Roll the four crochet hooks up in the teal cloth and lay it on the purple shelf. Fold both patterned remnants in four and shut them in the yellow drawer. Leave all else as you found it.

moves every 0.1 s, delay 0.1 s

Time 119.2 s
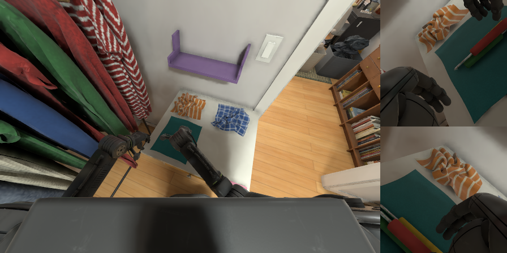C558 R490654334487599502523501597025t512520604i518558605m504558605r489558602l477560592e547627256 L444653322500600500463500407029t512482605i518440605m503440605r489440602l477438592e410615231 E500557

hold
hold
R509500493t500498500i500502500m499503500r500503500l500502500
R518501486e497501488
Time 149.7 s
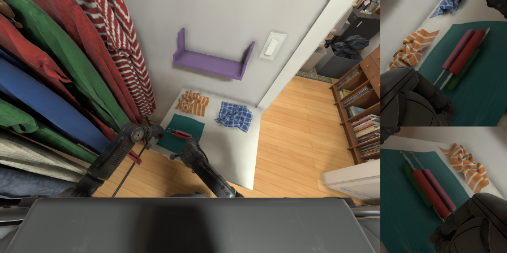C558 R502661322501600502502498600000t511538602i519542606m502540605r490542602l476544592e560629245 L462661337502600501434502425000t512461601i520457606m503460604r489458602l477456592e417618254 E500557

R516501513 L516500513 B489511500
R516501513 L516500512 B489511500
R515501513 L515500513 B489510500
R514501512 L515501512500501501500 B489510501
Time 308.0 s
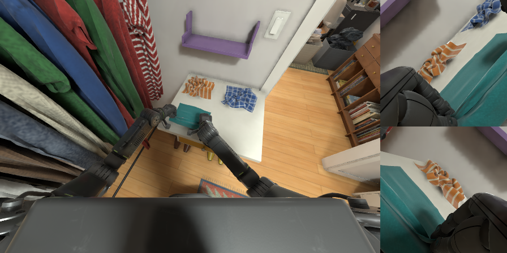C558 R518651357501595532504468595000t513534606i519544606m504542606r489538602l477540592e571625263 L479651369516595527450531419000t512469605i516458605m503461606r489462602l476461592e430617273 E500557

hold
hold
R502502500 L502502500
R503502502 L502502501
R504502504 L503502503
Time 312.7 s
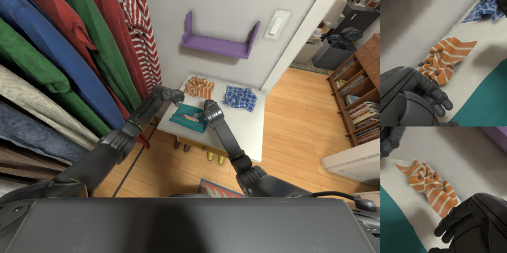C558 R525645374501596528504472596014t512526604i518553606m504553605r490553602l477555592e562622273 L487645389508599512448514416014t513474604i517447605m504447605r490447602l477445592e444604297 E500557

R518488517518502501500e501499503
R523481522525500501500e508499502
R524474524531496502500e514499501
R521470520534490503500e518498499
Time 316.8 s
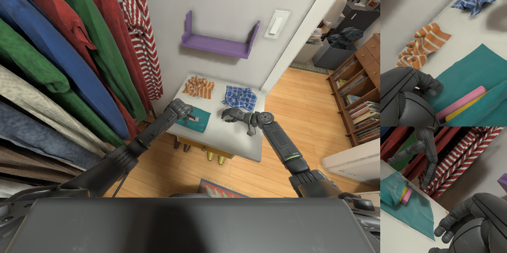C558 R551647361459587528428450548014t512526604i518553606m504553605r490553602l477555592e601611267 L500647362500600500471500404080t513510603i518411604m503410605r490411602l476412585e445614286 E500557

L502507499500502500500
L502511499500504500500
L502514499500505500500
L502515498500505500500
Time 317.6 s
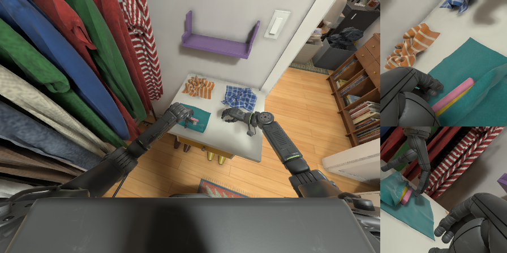C558 R551647361459587528428450548014t512526604i518553606m504553605r490553602l477555592e601611267 L500654362500600500464500407080t513510603i518411604m503410605r490411602l476412585e445614285 E500557

L502510499
L501509499
L501507499
hold
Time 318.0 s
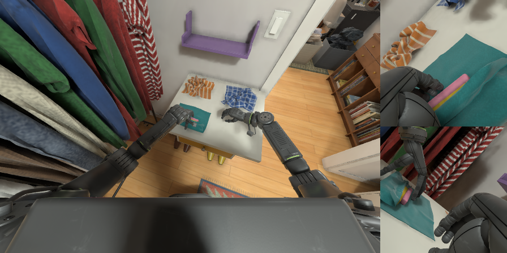C558 R551647361459587528428450548014t512526604i518553606m504553605r490553602l477555592e601611267 L500658362500600500463500407080t513510603i518411604m503410605r490411602l476412585e445615284 E500557

hold
hold
Lt500498501i500506501m500503500r500502500l500502501
Lt500492501i500512501m500508500r500508500l500506503
Lt500489501i500515501m500512500r500511500l500509504
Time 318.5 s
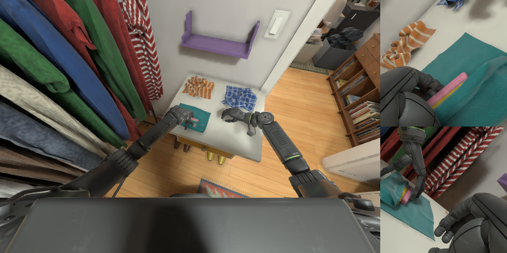C558 R551647361459587528428450548014t512526604i518553606m504553605r490553602l477555592e601611267 L500658362500600500463500407079t513508604i518417605m503414605r490414603l477414587e445615284 E500557

L501501499t500488500i500512500m500512500r500511500
Lt500488500i500505500m500512500r500511500l500505503
Lt500495500i500505500m500505500r500510500l500508502
Lt500493500i500501500m500505500r500504500l500508502
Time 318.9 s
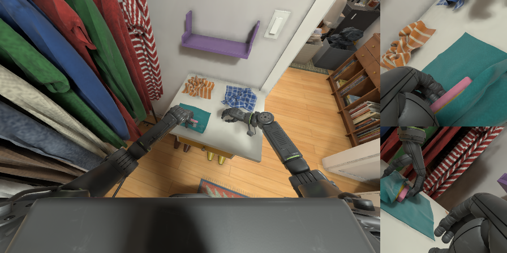C558 R551647361459587528428450548014t512526604i518553606m504553605r490553602l477555592e601611267 L500658362500600500463500407057t513496604i518427605m503426605r490426603l476422590e445615284 E500557

Lt500494500i500502500m500501500r500500499l500507501
Lt500489500i500504500m500501500r500501500
Lt500488500i500505500r500501500
Lt500488500m500502499
Lr500501500
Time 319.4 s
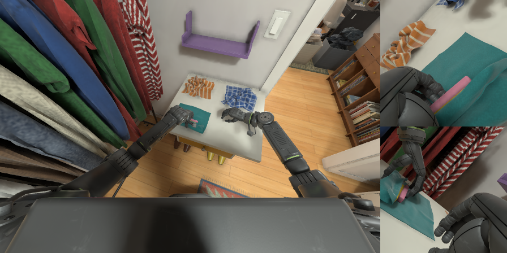C558 R551647361459587528428450548014t512526604i518553606m504553605r490553602l477555592e601611267 L500658362500600500463500407056t513495604i518427605m503426605r490426602l476430592e445615284 E500557

hold
hold
Lr500501500
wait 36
L501501498
hold
L500501497
L500501497
L500501496
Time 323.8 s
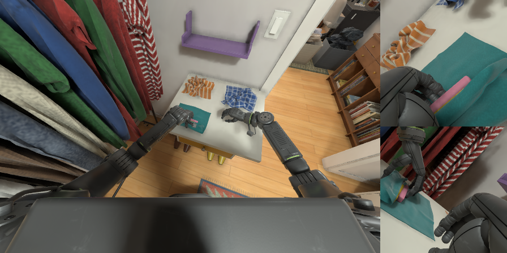C558 R551647361459587528428450548014t512526604i518553606m504553605r490553602l477555592e601611267 L500658361500600500463500407056t513495605i518427605m503426605r490426602l476430592e445615284 E500557

hold
L501501497
L501501497
L500500497r500501500
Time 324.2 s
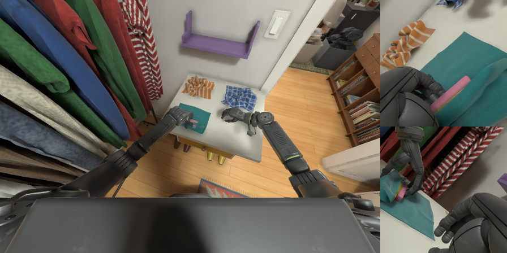C558 R551647361459587528428450548014t512526604i518553606m504553605r490553602l477555592e601611267 L500658361500600500463500407056t513495605i518427605m503426605r490426602l476430592e444615283 E500557

L500500497
L500500497
hold
L501501498
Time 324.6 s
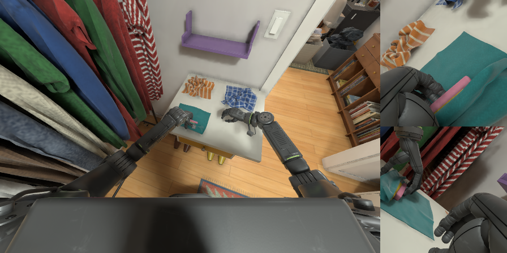C558 R551647361459587528428450548014t512526604i518553606m504553605r490553602l477555592e601611267 L499658360500600500463500407056t513495605i518427605m503426605r490426602l476430592e444616283 E500557

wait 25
Li500505500
Lt500494500i500502500m500501500r500499500l500497500
Lt499500500i500498500m500498500r500497500l501495500
Lt499504500i500496500m500496500r500497500l500492498
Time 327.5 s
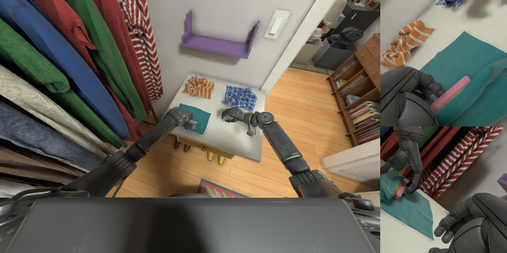C558 R551647361459587528428450548014t512526604i518553606m504553605r490553602l477555592e601611267 L499658359500600500463500407056t513495605i518427605m503426605r490425602l476428592e443616282 E500557

Li500496500
Lt500504500l500497499
Lt500501500r500499500
hold
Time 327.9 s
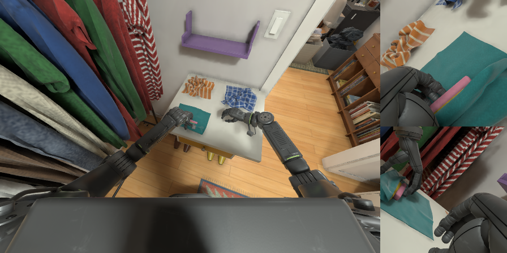C558 R551647361459587528428450548014t512526604i518553606m504553605r490553602l477555592e601611267 L499658359500600500463500407064t513499605i518422605m503422605r489423602l477423591e443616282 E500557

hold
hold
L501499499502500500500
L501497498503500499500
L501494497505500498500
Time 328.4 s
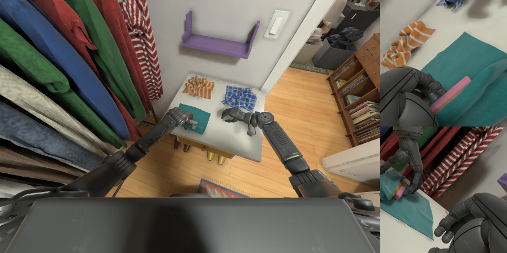C558 R551647361459587528428450548014t512526604i518553606m504553605r490553602l477555592e601611267 L499657359500600502463502407064t513499605i518422605m503422605r489422602l476421590e443616282 E500557

L501492497507500497500
L501491497508500497500
L502490497509500496500
L502492499511500495500
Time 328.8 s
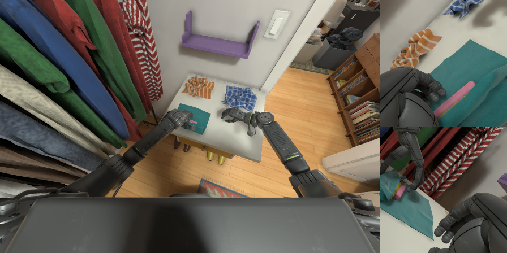C558 R551647361459587528428450548014t512526604i518553606m504553605r490553602l477555592e601611267 L499654359504599509463510407064t513499605i518422605m503422605r489422602l476421590e441617280 E500557

L503494501513500495500
L503496503514500495500
L503496505514500495500
L504498506511500495500
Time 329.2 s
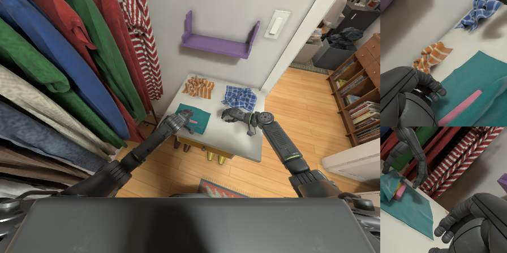C558 R551647361459587528428450548014t512526604i518553606m504553605r490553602l477555592e601611267 L500652360509597524465526410064t513499605i518422605m503422605r489422602l476421590e440619275 E500557

L504499507509500496500
L504499507507500497500
L504499507506500498500
L504499508504500499500
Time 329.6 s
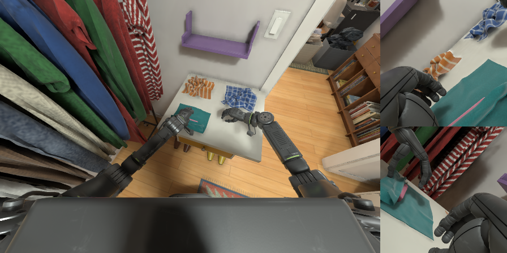C558 R551647361459587528428450548014t512526604i518553606m504553605r490553602l477555592e601611267 L501650364514593535466538414064t512499605i518422605m503422605r489422602l476421590e441621272 E500557

L505499508
L505499508
L505499508500500500500
L505499508499500500500
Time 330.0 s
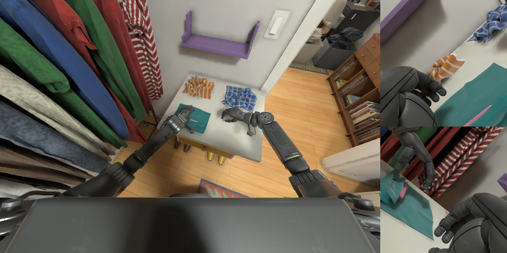C558 R551647361459587528428450548014t512526604i518553606m504553605r490553602l477555592e601611267 L502650366514592537466539415064t512499605i518422605m503422605r489422602l476421590e442621273 E500557

L505499509498500501500
L504500509497500502500
L504501509496500502500
L504503508495500502500
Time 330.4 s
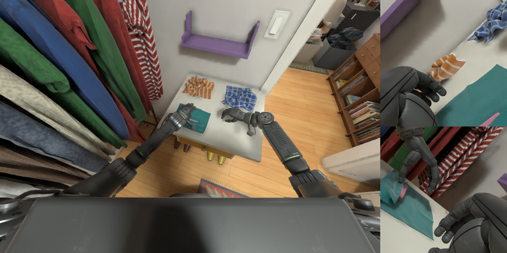C558 R551647361459587528428450548014t512526604i518553606m504553605r490553602l477555592e601611267 L503649370513593534466537414064t512499605i518422605m503422605r489422602l476421590e444619277 E500557

L505503508495500502500
L505503509494500502500
L505503509494500503500
L505504509494500503500
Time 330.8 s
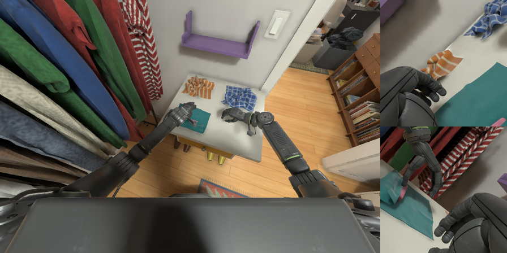C558 R551647361459587528428450548014t512526604i518553606m504553605r490553602l477555592e601611267 L504650373511595528465530411064t512499605i518422605m503422605r489422602l476421590e446617282 E500557

L505505507494500503500
L504507506493500503500
L503507506493500503500
L504508506493500503500
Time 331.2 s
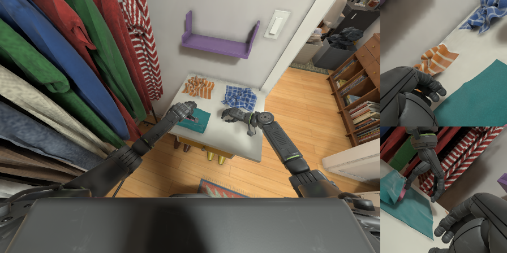C558 R551647361459587528428450548014t512526604i518553606m504553605r490553602l477555592e601611267 L505652375508598520464522409064t512499605i518422605m503422605r489422602l476421590e449614287 E500557

L504508506494500503500
L503510504494500502500
L502512502495500502500
L502507502497500501500
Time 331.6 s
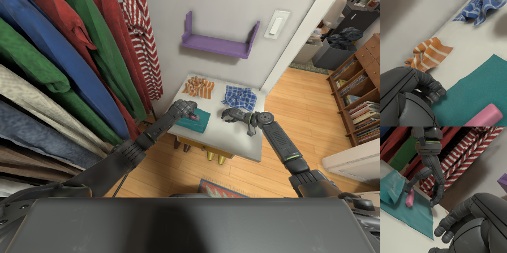C558 R551647361459587528428450548014t512526604i518553606m504553605r490553602l477555592e601611267 L506655377505599512463513408065t512499604i518422605m503422605r489422602l476421590e452610291 E500557

L502504501498500501500
hold
hold
hold
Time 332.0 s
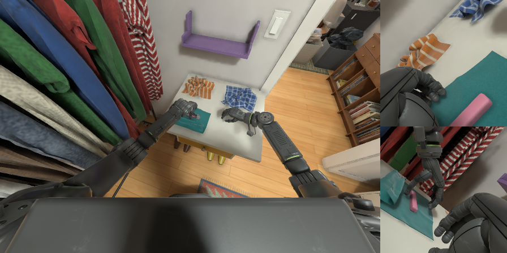C558 R551647361459587528428450548014t512526604i518553606m504553605r490553602l477555592e601611267 L506656377504599510463511408064t512499605i518422605m503422605r489422602l476421590e454609292 E500557

L501502499500499500500t500498500i500503500m500503500r500502500l500503501
Lt500492500i500509500m500509500r500508500l500508501
L501502498499498501500t500488500i500512500m500512500r500512500l500511501
L501502498498498501500t500489500i500512500m500512500r500512500l500513500
L501502498498498501500t500490500i500512500m500512500r500512500l500512500
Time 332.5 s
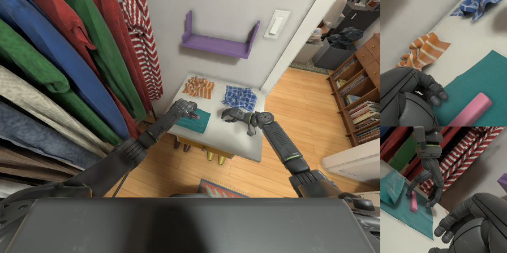C558 R551647361459587528428450548014t512526604i518553606m504553605r490553602l477555592e601611267 L506656377503600509465510407046t512490605i518432605m503432605r489431602l477431592e454609292 E500557

L501502497498498501500t500490500i500512500m500512500r500512500l500512500e489499501
L501502497498497501500t500490500i500512500m500512500r500512500l500511500
L501502497498497501500t500490500i500505500m500505500r500506500l500505500
L501502498498497501500t500491500i500506500m500505500r500506500l501504500
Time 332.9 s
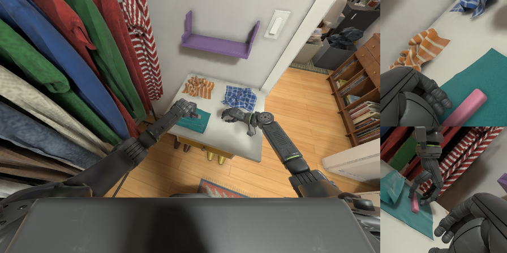C558 R551647361459587528428450548014t512526604i518553606m504553605r490553602l477555592e601611267 L505657376502600507468507406018t512477605i518447605m503447605r489447602l476447592e454609292 E500557

L501502498498498501500t500496500i500503500m500503500
L500502498498498501500t500499499i500502499m500501500r500505500l500504500
L500503497498498501500t501495498i500504498r500504500
L500503497498497501500t501489497i500505498m500501499
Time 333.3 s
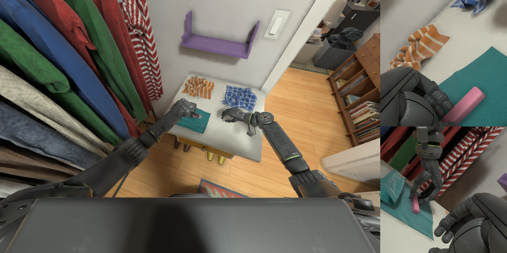C558 R551647361459587528428450548014t512526604i518553606m504553605r490553602l477555592e601611267 L505657376501600504470505405014t512475605i518448605m503449605r489451603l477449592e455609293 E500557

L501503497498497500500t501488496i500506498r500503499
L501503498497497500500i499507498m500502499l500501500
L501503498t501489497m500503499r501504499l500502500
L501503498498498501500r501503499
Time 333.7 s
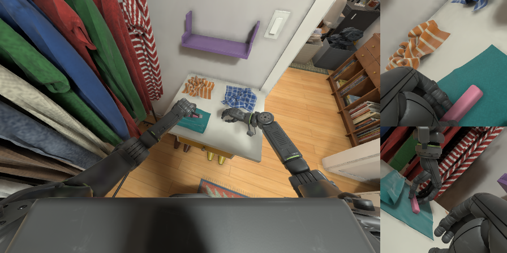C558 R551647361459587528428450548014t512526604i518553606m504553605r490553602l477555592e601612267 L505657375501600502473502404012t513473604i518448605m503449605r489452603l476451592e455609293 E500557

L500503498i500508498
L501503498499499501500
hold
hold
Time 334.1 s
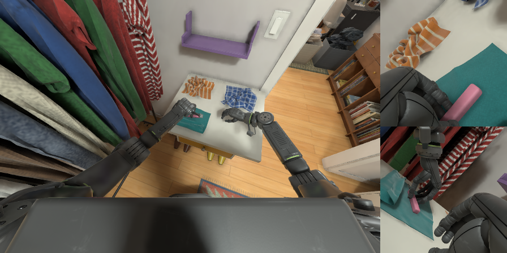C558 R551647361459587528428450548014t512526604i518553606m504553605r490553602l477555592e601612267 L505657375500600501475501403012t513473604i518448605m503450605r490453602l476453592e456609293 E500557

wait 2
L501501499
L501500498
L501498497500501500500
L501496497500502500500
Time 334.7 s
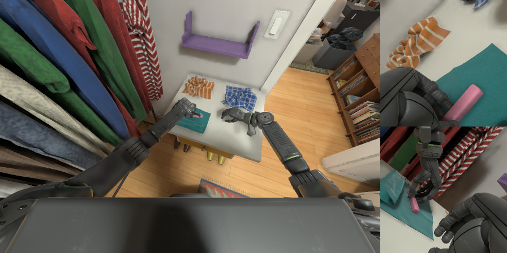C558 R551647361459587528428450548014t512526604i518553606m504553605r490553602l477555592e601611267 L505657374500600500475500403012t513474604i518448605m503450605r490453602l476453592e456609293 E500557

L502493497500503500500
L502493496500503500500t499489497m500501500r500502499
L501495494501503500500
L501497491501504500500
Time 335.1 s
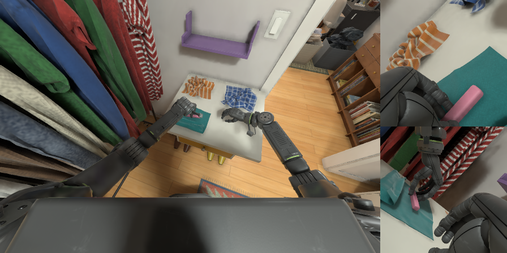C558 R551647361459587528428450548014t512526604i518553606m504553605r490553602l477555592e601611267 L505655373500600501471501404012t513474604i518449605m503450605r490453602l476453592e454609292 E500557

L501499490502504499500
L501499490502504499500
L501499491502504499500
L501500493
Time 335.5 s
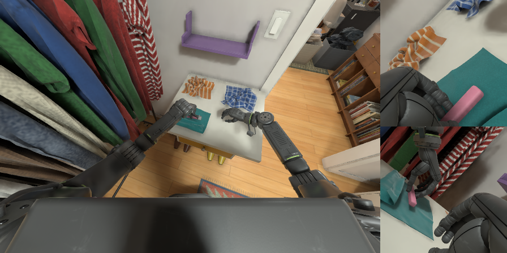C558 R551647361459587528428450548014t512526604i518553606m504553605r490553602l477555592e601611267 L505654370501600503467503406012t513474605i518449605m503450605r490452602l476453592e451611290 E500557

L501501495500502500500
L501501498
L501501499
hold
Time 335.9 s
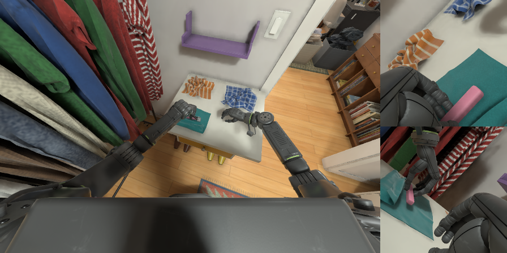C558 R551647361459587528428450548014t512526604i518553606m504553605r490553602l477555592e601611267 L505654369501600503465503406012t513474605i518449605m503450605r490452602l476453592e450611289 E500557

hold
L502501498501502500500
L502500497502505500500
L503500495502508499500
L503499494502510499500
L502499494502508499500
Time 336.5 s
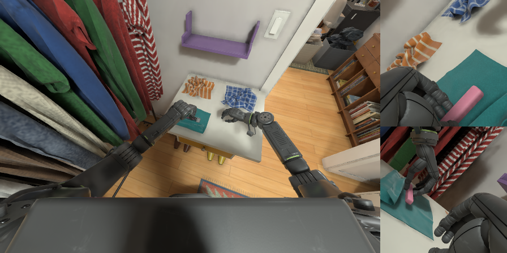C558 R551647361459587528428450548014t512526604i518553606m504553605r490553602l477555592e601611267 L505653368502600505460505408012t513474605i518449605m503450605r490452602l476453592e448612289 E500557

L501500493
L500500493t501487496m500503499l500501500
L500501493500501500500
L499501493
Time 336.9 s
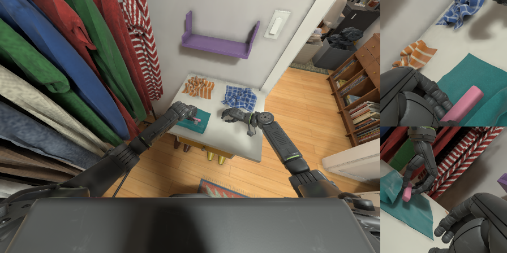C558 R551647361459587528428450548014t512526604i518553606m504553605r490553602l477555592e601611267 L505653366503600506454507411012t513474604i518449605m503450605r490453602l476453592e446612288 E500557

L500501493
L500501492
L500501493
L500501494
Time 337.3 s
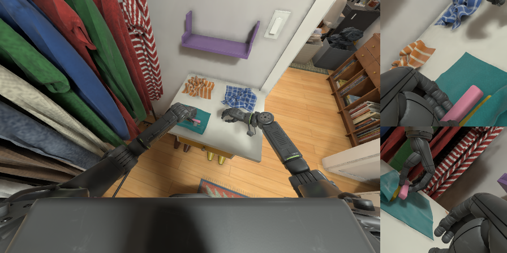C558 R551647361459587528428450548014t512526604i518553606m504553605r490553602l477555592e601611267 L505653364503600506454507412012t513474604i518449605m503450605r490453602l476454592e444613286 E500557

L500501495
hold
hold
hold
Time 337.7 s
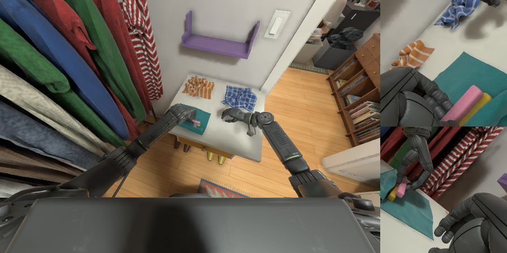C558 R551647361459587528428450548014t512526604i518553606m504553605r490553602l477555592e601611267 L504653362503600506454507412012t513474604i518449605m503450605r490453602l476454592e444614285 E500557

L501502498500501500500
L500502497
L500501495
L499501494
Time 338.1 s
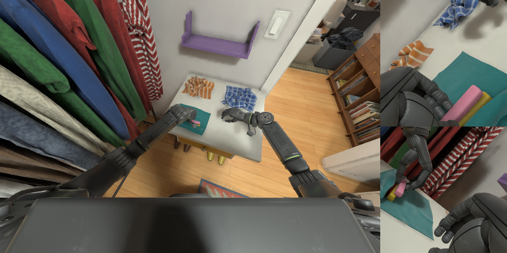C558 R551647361459587528428450548014t512526604i518553606m504553605r490553602l477555592e601611267 L504653362503600506453507412012t513474604i518449605m503450605r490453602l476454592e443614285 E500557

L500501493499500501500
L500501493
L500501493
L499502493499501500500
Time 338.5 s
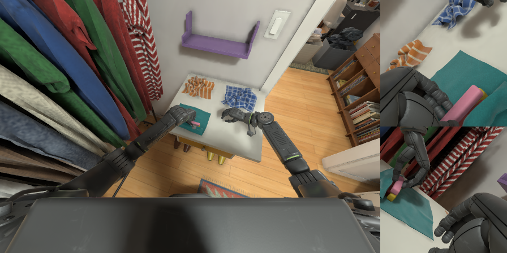C558 R551647361459587528428450548014t512526604i518553606m504553605r490553602l477555592e601611267 L504653359503600505453506412012t513474604i518449605m503450605r490453602l476454592e442615284 E500557

L499502493499501501500
L499502494498501501500
L500503495
L500503496
